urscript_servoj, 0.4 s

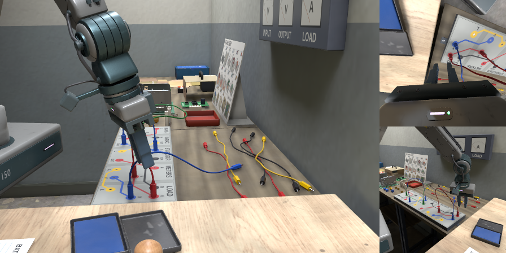R joints 21 25 -5 112 26 38 -80, 522 -168 118, 22 14 -96, -56 83 0, 21. Torso joints 535. Base. Camera 695 -800 354, -13 96 -26, 99 14 -1
servoj([0.3742, 0.4336, -0.0955, 1.9616, 0.4481, 0.6600, -1.3966])
rq_move(206)
set_torso([0.535])
set_base([0.000, 0.000, 0.0000])

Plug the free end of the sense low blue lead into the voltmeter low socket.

servoj([0.0132, 0.5373, -0.3488, 1.7791, 0.2573, 0.8385, -0.5908])
set_base([0.000, 0.000, -0.0003])
